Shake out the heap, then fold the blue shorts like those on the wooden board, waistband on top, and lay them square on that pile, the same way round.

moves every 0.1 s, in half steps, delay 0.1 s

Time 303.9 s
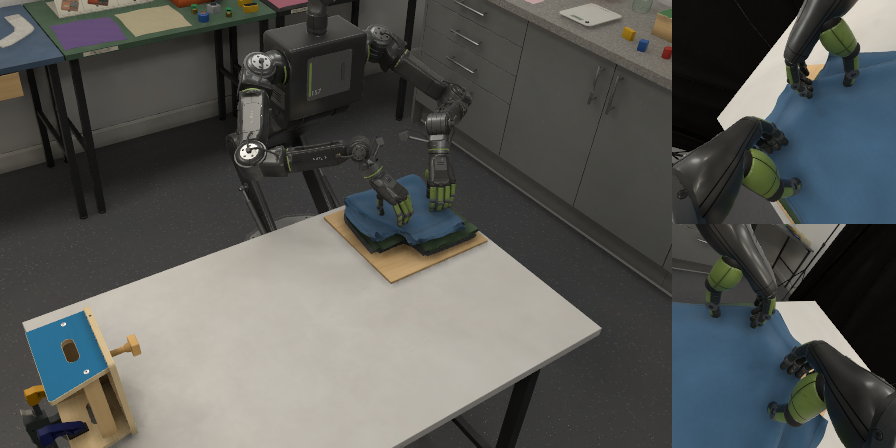C538 R554810665503600500590497456052t515514624i521580625m504580625r487581622l473583609e455777676 L583810684498600497490503599052t515487625i521420625m504420625r488419621l473417609e607780781

R508498498 L508500498t499500499
R506498500500498500500 L504500500
hold
L500498502i499500500
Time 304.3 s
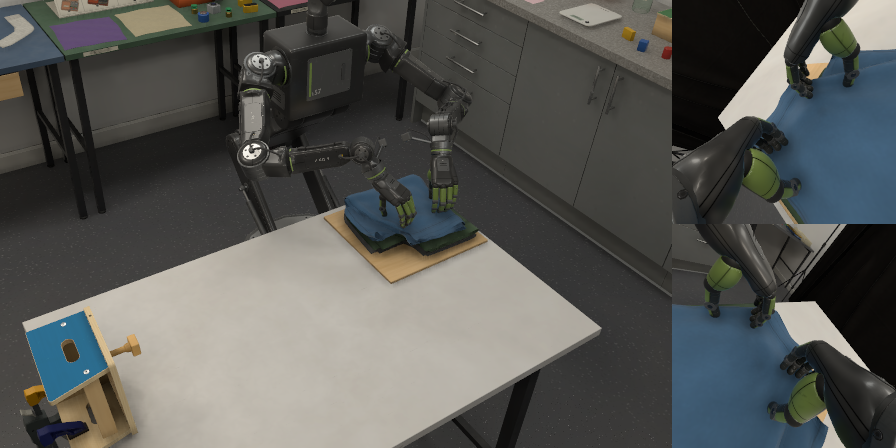C538 R556810664503600501590497457052t515514624i521580625m504580625r487581622l473583609e457777677 L585810684498600497490503599052t515487624i521420625m504420626r488419621l473417609e607780780

Lm499499500
hold
Lm499499499
R498500502 L500502502
R498502502 L500504502t500499501
R498504500 L498504502i501500499m501500500
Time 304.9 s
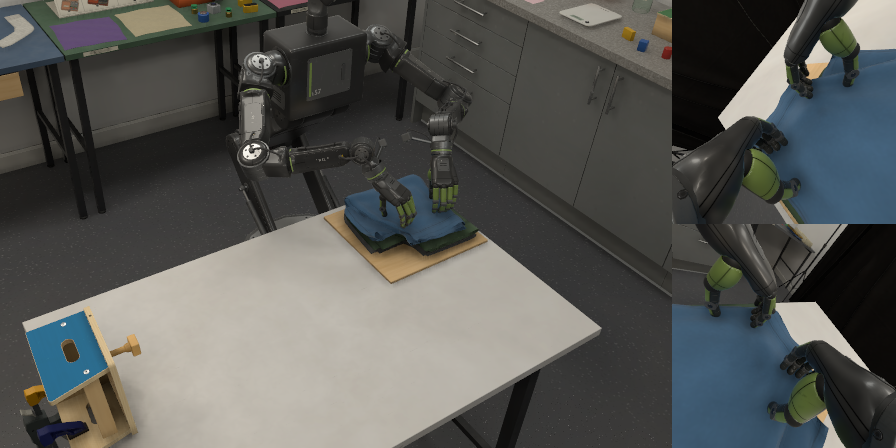C538 R556811664503600500590497457052t515514624i521580625m504580625r487581622l473583609e457777677 L585810684498600497490503599052t515487624i520420625m503419625r488419621l473417609e607780781

R500504500 L500506502
hold
R500500502
L498504502i500501501
Lm500500501
Rt500499501
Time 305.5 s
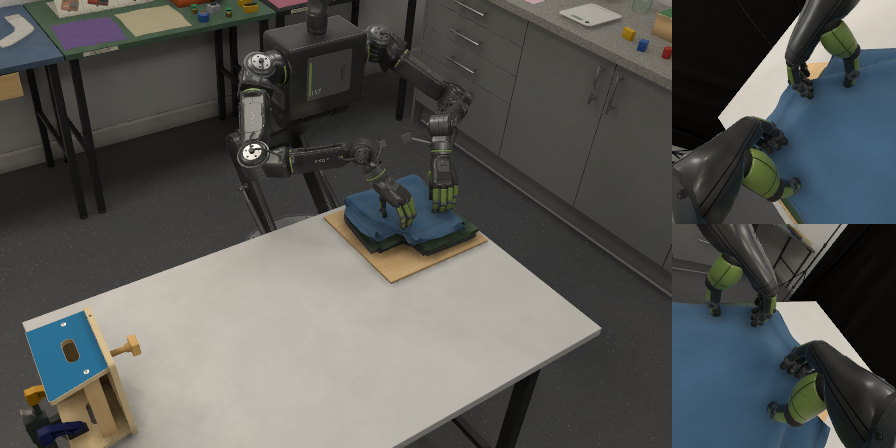C538 R556811664503600500590497457052t515514624i521580625m504580625r487581622l473583609e457777677 L585810684498600497489503599052t515486625i521420625m504420625r488419621l473417609e607780781

R500500502 Lt500501500
R500502500 L500504502
R500502500t501500500
R502500500 L502504500502498500500i499500500m500499500
R504500500 L504504500
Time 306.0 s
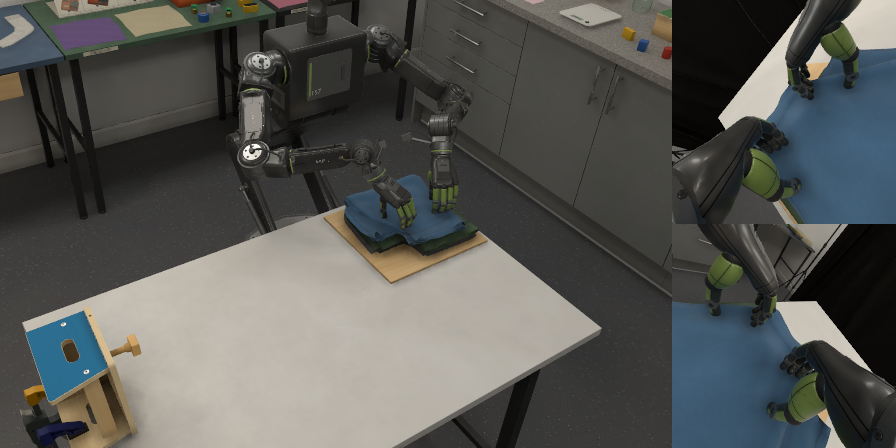C538 R556812664503600501590497457052t515513625i521580625m504580625r487581622l473583609e457777677 L585810684498600497489503599052t515487625i521420625m504420625r488419621l473417609e607780781

R506500498 L504504500t499500499i499499500
R508500498500498500500e506492498 L506504500500498500500t499499499
R510500496 L510504500
R510498496 L512502498m499498501
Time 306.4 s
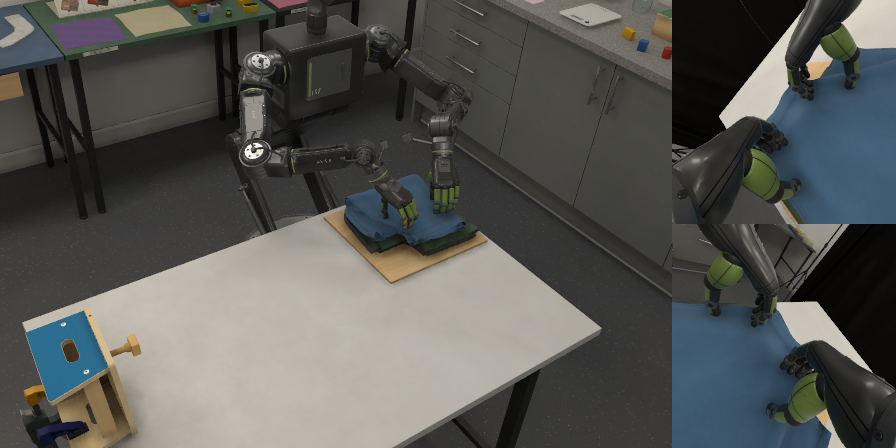C538 R557812663503600501591498458053t515512625i521580625m504580625r487581622l473583609e458777677 L586810683498600497488503599052t515488624i521420625m504420625r488419621l473417609e606780780

R508500496 L510502498
Rt500502499 L506502500i500499500
R502498500t499503499
Lt499499501
Rt499503500 Lm500500499
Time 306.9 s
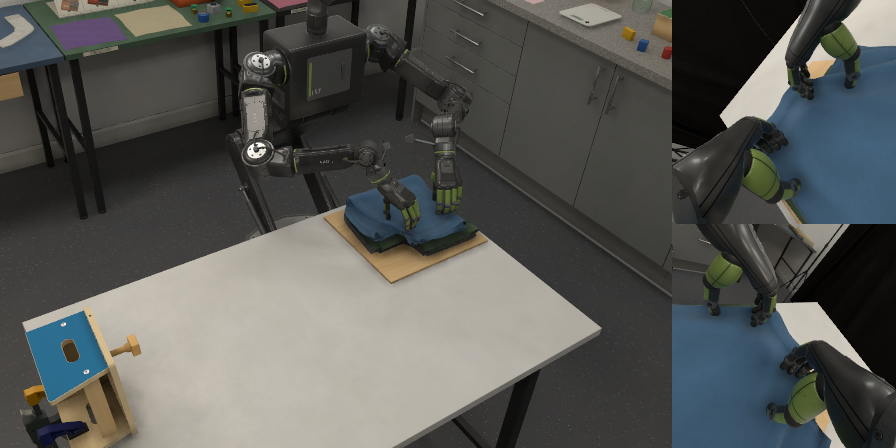C538 R559812662503600501591498458053t515512624i521580625m504580625r487581622l473583609e460776677 L587810683498600497488503599053t515487624i521420625m504419626r488419621l473417609e606780780

Lt499498501
hold
R498492502t500502500 L500496502500498498500i500499501
R498482502498500498500 L500484504m500501501
R496472502498502496500 L498474504498498500500
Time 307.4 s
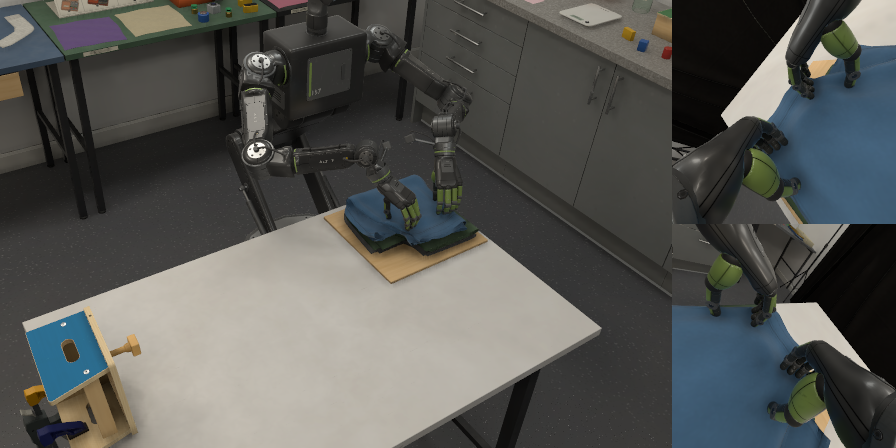C538 R559811662503600501591498458051t515514624i521580625m504580625r487581622l473583609e460776676 L588810683499600497487503599052t515486625i521419626m504419625r488419621l473417609e607780780

R492470504t500500501 L496470504t500500499m500501500e508486500
R490472506500504498500t500499500 L494474506498498500500t501501499i500501499e508484500
R490476508498504498500 L494476508498498498500e504492502
R488480508498504498500r500499500 L492480510496498498500r500501500e502498504
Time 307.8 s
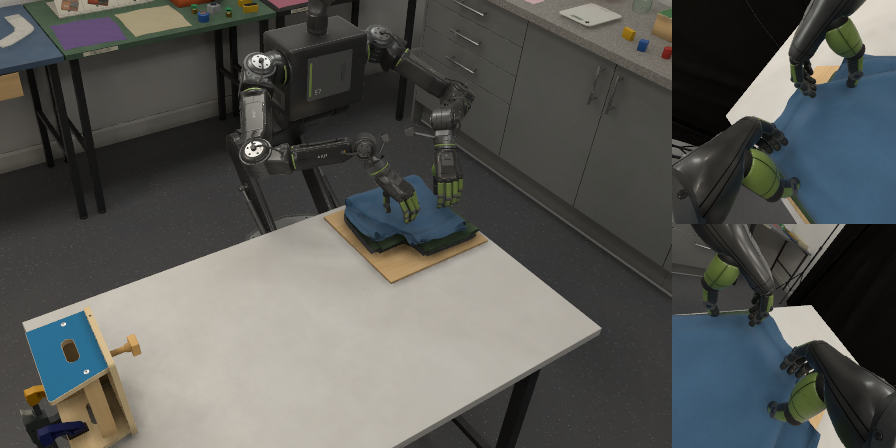C538 R558805663505600500589495456051t515514624i521580625m504580625r487581622l473583609e458774676 L587804684499600495486505599051t515486624i521420626m504420625r488419621l473417609e608777781

R484482512498506496500 L488482512494496500500
R477484517498508494500i500499500m500499500l500499500 L485484518494492500500t500499500i500501500m500501500l500501500
R469484521498510494500 L481484527494492500500
R465484527498510494500t500503500r500499500l500499500 L475484533494492500500t500497500r500501500l500501500
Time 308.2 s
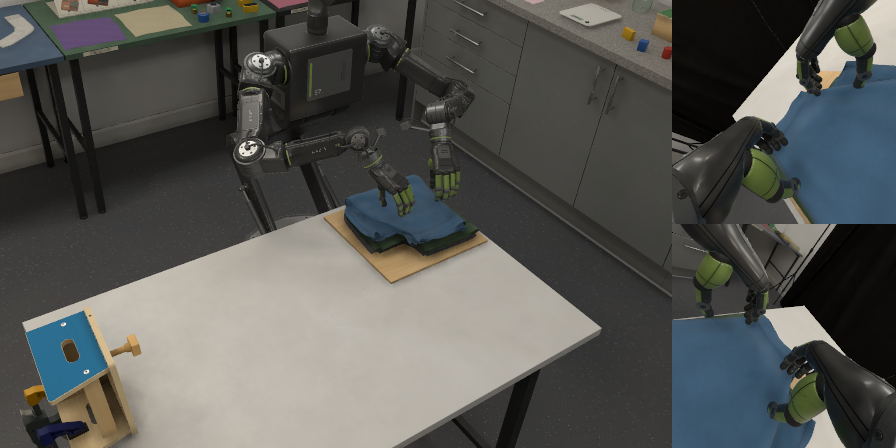C538 R554802666508600497587491451051t515514624i521579625m504580625r487580622l473582609e454774675 L585801687500600491481509598051t515486624i521420625m504420625r488420622l473418609e609777783

R461486531498508494500t501508500i500497500m500499500 L473486537494492498500t500492500i500504500m500502500
R459490531498508494500t500502500i500499500r500499500l500499500 L471488539494492498500t500498500i500501500m500501500r500501500l500501500
R459490531498508494500t500499500 L469490539494492500500t500502500
R459492533498508496500m500499500r500499500l500499500 L471492539494492500500t500503500r500501500l500501500
